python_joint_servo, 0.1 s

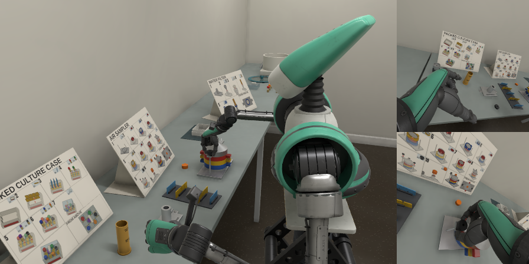R joints -34 60 31 124 39 -72 49, 378 -459 127, -3 0 -100, 86 -51 -2, 17, tips 16 26 124, 15 71 126, 7 45 63, -10 42 56, -22 42 51. L joints -6 26 36 122 86 -86 21, 377 284 242, 0 -82 -57, -100 1 -1, 68, tips 15 9 124, 15 -103 125, 6 -44 74, -10 -40 66, -21 -39 60. Torso joints 349. Base. Camera 155 1067 828, 17 -92 -36, -98 -17 -1
right.servo_j([-0.590, 1.053, 0.544, 2.160, 0.683, -1.260, 0.853])
right.gripper.move(0.017)
right.move_thumb(0.016, 0.026, 0.124)
right.move_index(0.015, 0.071, 0.126)
right.move_middle(0.007, 0.045, 0.063)
right.move_ring(-0.010, 0.042, 0.056)
right.move_little(-0.022, 0.042, 0.051)
left.servo_j([-0.111, 0.462, 0.622, 2.127, 1.498, -1.503, 0.364])
left.gripper.move(0.068)
left.move_thumb(0.015, 0.009, 0.124)
left.move_index(0.015, -0.103, 0.125)
left.move_middle(0.006, -0.044, 0.074)
left.move_ring(-0.010, -0.040, 0.066)
left.move_little(-0.021, -0.039, 0.060)
torso.move(0.349)
base.move(0.000, 0.000, 0.000)

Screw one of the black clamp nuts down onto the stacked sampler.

right.servo_j([-0.691, 1.027, 0.690, 2.071, 1.037, -1.046, 0.222])
right.gripper.move(0.019)
right.move_thumb(0.015, 0.024, 0.124)
right.move_middle(0.007, 0.044, 0.068)
right.move_ring(-0.010, 0.039, 0.059)
right.move_little(-0.022, 0.042, 0.054)
left.servo_j([-0.110, 0.462, 0.620, 2.128, 1.497, -1.502, 0.365])
left.move_thumb(0.015, 0.010, 0.124)
left.move_middle(0.006, -0.044, 0.073)
left.move_little(-0.022, -0.039, 0.060)
